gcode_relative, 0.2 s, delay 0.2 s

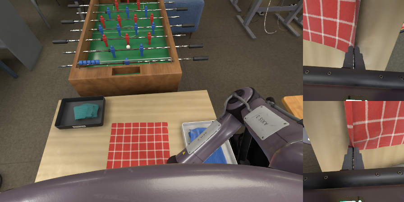R 172 -91 45, 27 0 -96, 96 1 27, 2. L 169 196 45, 27 0 -96, -96 -1 -27, 2. Base. Camera 122 -4 815, 52 -4 -85, -7 -100 0

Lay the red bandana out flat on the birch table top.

T1 G91 G1 X-6.7 Y-0.5 Z-4.1 A0.0 B0.0 C0.0 S21.7
T2 G91 G1 X-8.1 Y0.7 Z-4.4 A0.0 B0.0 C0.0 S21.8
